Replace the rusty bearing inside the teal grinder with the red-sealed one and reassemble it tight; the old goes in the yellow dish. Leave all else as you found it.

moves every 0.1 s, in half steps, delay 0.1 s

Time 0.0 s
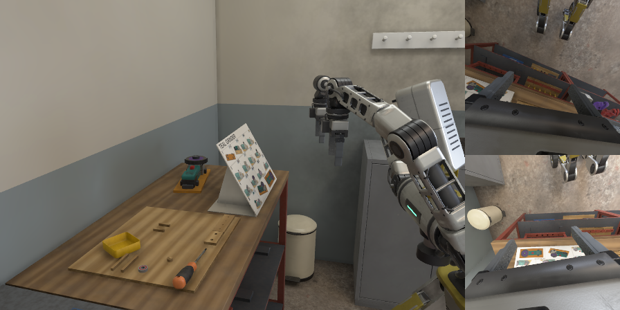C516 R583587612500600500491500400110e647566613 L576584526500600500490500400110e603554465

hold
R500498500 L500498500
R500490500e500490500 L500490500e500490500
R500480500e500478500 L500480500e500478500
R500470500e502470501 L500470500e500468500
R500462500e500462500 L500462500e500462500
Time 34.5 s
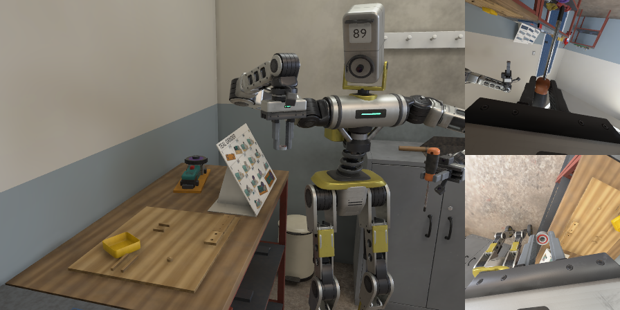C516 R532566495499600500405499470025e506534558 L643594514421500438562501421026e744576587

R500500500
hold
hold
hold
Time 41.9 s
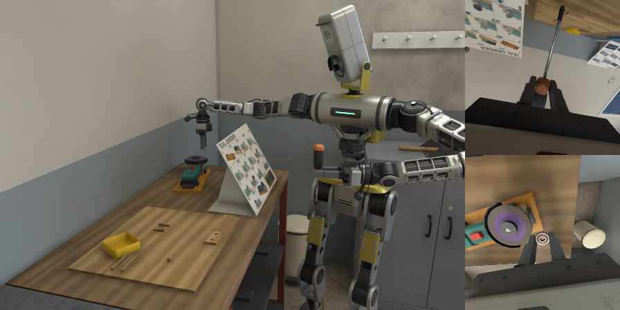C516 R459618700500600500513500599025e531572705 L561594530401500515485501401026e684576506

R549512542
R563528553e563520525
R557562547e558530517
R544594536e546536506
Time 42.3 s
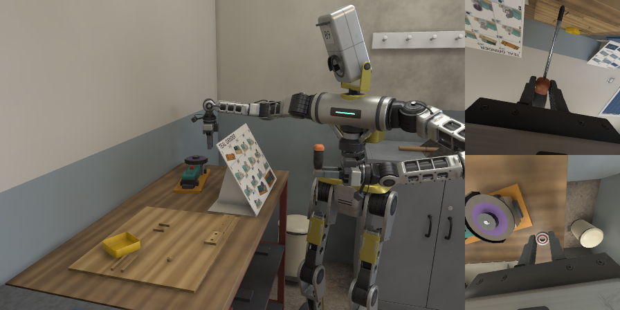C516 R470623709500600500513500599025e543576709 L561594530401500515485501401026e684576506

R524604518e523534498
R508594505e507530493
R500570500
R500546500
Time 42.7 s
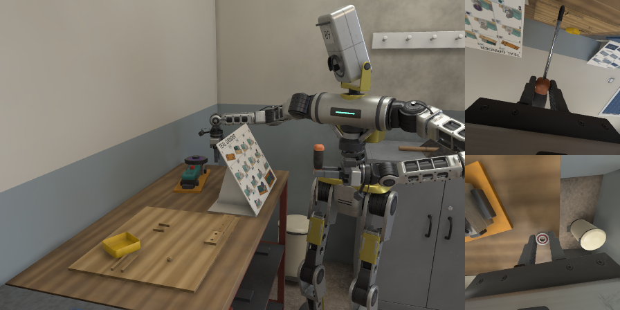C516 R474644712500600500513500599025e546583708 L561594530401500515485501401026e684576506

R500522500
hold
R500500500
hold
R500500500500500500519
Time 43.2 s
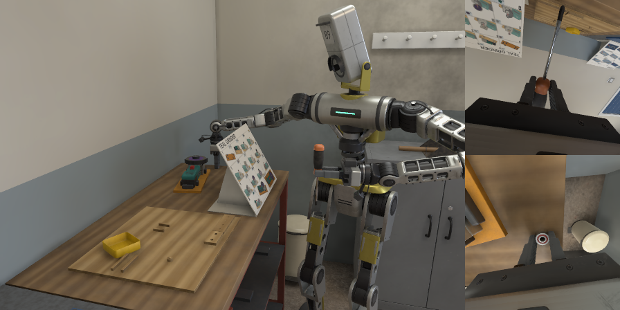C516 R474648712500600500513500599025e546583708 L561594530401500515485501401026e684576506

hold
hold
hold
R500496500
R500476500
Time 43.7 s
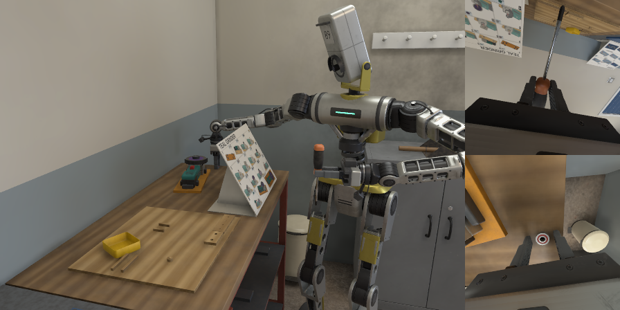C516 R474648712500600500513500599044e546583708 L561594530401500515485501401026e684576506

R500452500
R498424499e502478508
R496406495500502500500e497474508
R488402485500514500500e486476503
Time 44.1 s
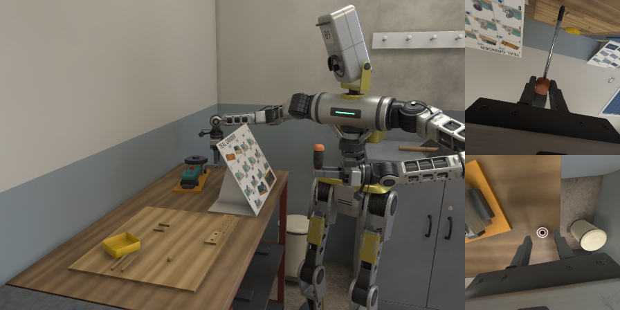C516 R474635712500600500513500599044e546579710 L561594530401500515485501401026e684576506

R480410475500530500500e475478498
R475432469498558499500e471468497
R474454466499584497500
R471468464501596498500e467470492
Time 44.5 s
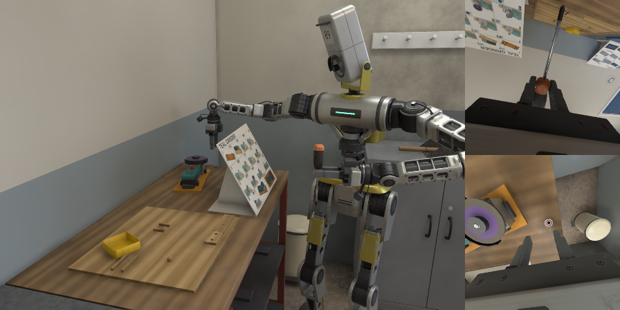C516 R471619707499600500536501593044e542574709 L561594530401500515485501401026e684576506

R469474460500598500500e466478490
R466476456500598500500
R465476455500598500500
R463476454500598500500e459494478
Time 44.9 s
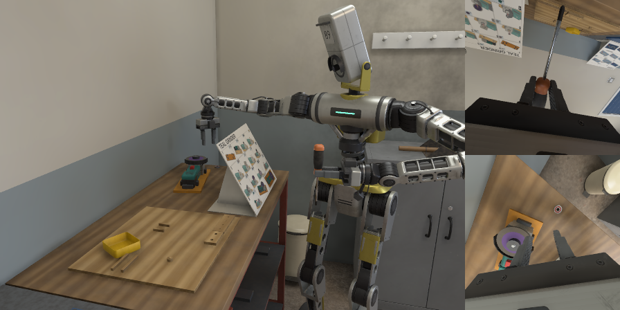C516 R463612698500600500592500538044e533569706 L561594530401500515485501401026e684576506

R463478454500598500500e460494476
R463478454500598500500e457490474
R464478457500596500500e460486474
R469480460500586500500e466488475
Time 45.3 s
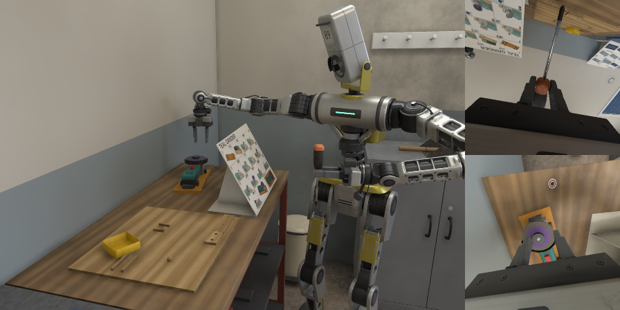C516 R455607688500600500594500467044e523567700 L561594530401500515485501401026e684576506

R476484467500570500500
R485492483500540500500
R496498495500514500500
R500500500
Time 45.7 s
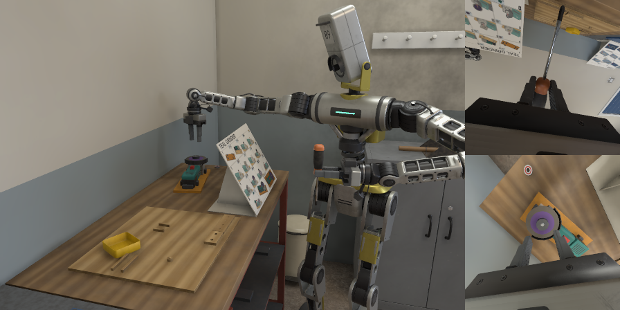C516 R451605682500600500573500431044e520565697 L561594530401500515485501401026e684576506

hold
R500504500500500500503
R500524500500504500500
R500550500500508500500
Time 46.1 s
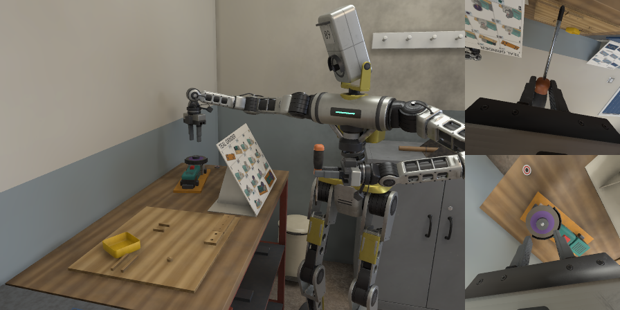C516 R451605682500600500572500431047e520565697 L561594530401500515485501401026e684576506

R499572502499512502500
R499582502499514502500e507512504
R502570501
R500550500
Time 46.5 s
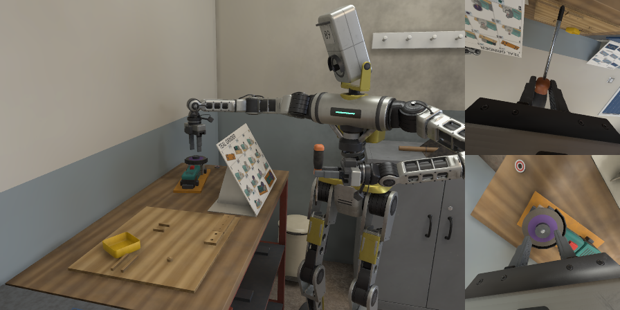C516 R451621682500600500566500425047e521567699 L561594530401500515485501401026e684576506

R500526500
hold
hold
hold
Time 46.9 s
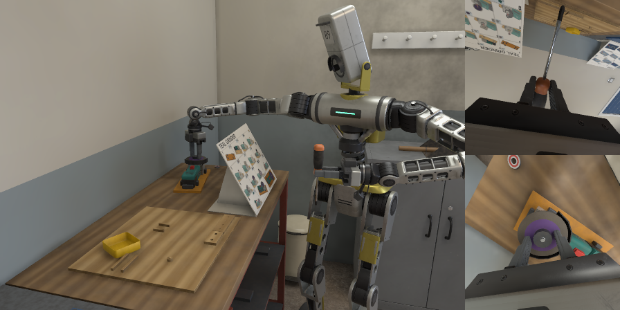C516 R451626682500600500566500425047e521567699 L561594530401500515485500401026e684576506

R500500500500500500460
R500500500500500500460
R500500500500500500460
R500500500500500500490
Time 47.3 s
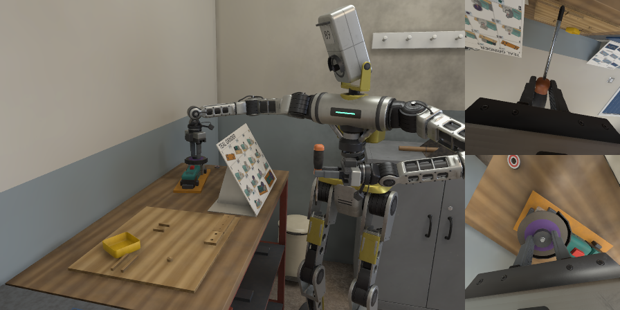C516 R451626682500600500566500425035e521567699 L561594530401500515485501401026e684576506

R500500500500474500490
R500500500500428500490
R500500500500396500500e498502499
R500500500500384500500
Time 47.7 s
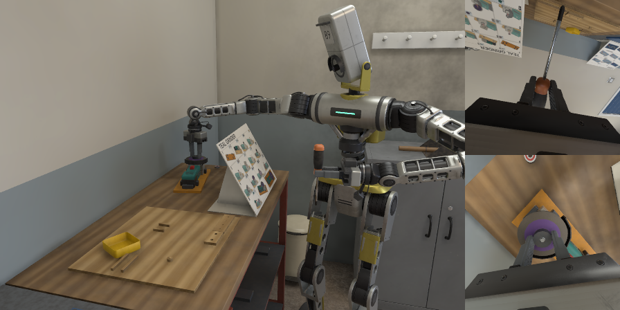C516 R451626682500600500587500451035e521566699 L561594530401500515485501401026e684576506

R500500500500382500500
R500500500502382501500e502500501
R500500500502384501500
R500500500500384500500
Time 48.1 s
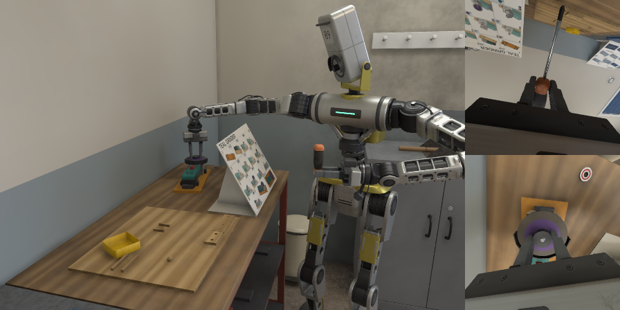C516 R451626682500600500589500545035e521566699 L561594530401500515485501401026e684577506

R500500500500382500500e500498500
R500500500500382500500
R500500500500382500500e500502500
R500500500500382500500
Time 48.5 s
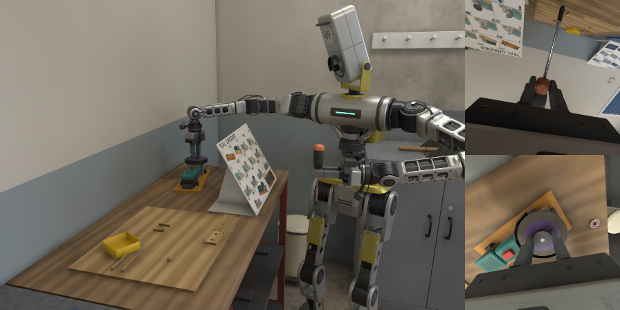C516 R451626682500600500522500598035e521565699 L561594530401500515485501401026e684577506

R500500500500384500500
R500500500500384500500e498502499
R500500500500382500500
R500500500500382500500
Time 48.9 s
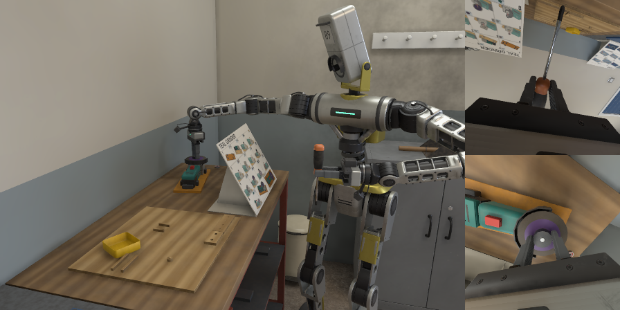C516 R451626682500600500449500586035e521565699 L561594530401500515485500401026e684576506

R500500500500382500500e500498500
R500500500500384500500
R500500500500384500500e498504499
R500500500500382500500
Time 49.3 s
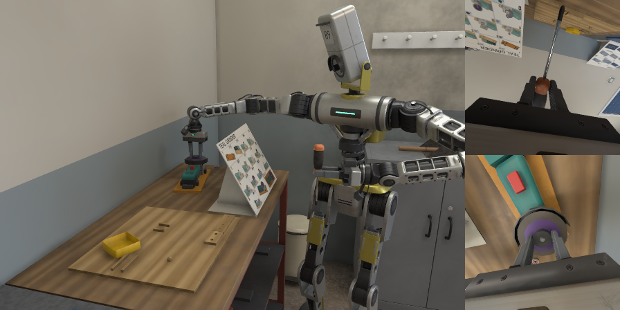C516 R451626682500600500400500505035e521565699 L561594530401500515485501401026e684576506

R500500500500382500500
R500500500500382500500e500500500
R500500500500384500500
R500500500500384500500
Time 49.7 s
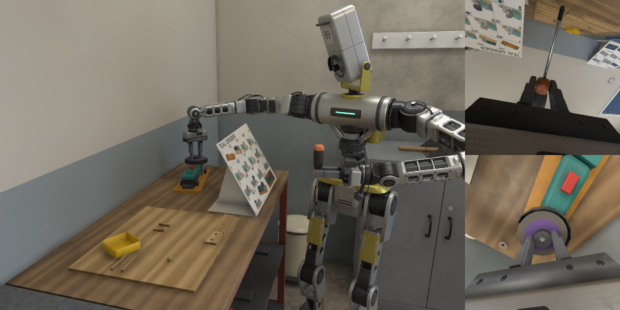C516 R451626682500600500432500427035e521565699 L561594530401500515485501401026e684577506

R500500500500408500500
R500500500500454500500
hold
hold
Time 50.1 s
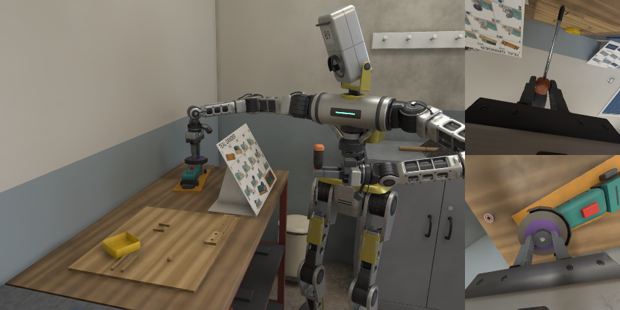C516 R451626682500600500467500405035e521564699 L561594530401500515485501401026e684577506

R500500500500500500510
hold
hold
hold
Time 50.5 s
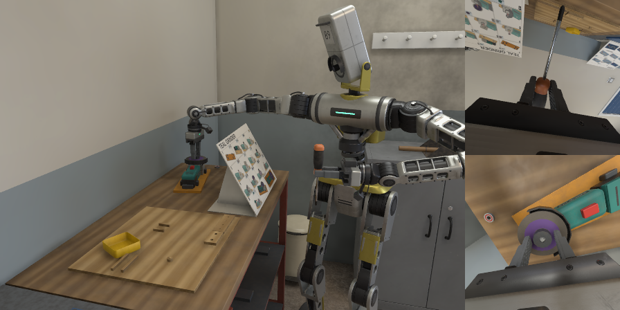C516 R451626682500600500467500405045e521564699 L561594530401500515485501401026e684577506

R500500500500508500500e498506499
R500500500500548500500e498506499
R500500500500592500500
R500500500500614500500e500500500
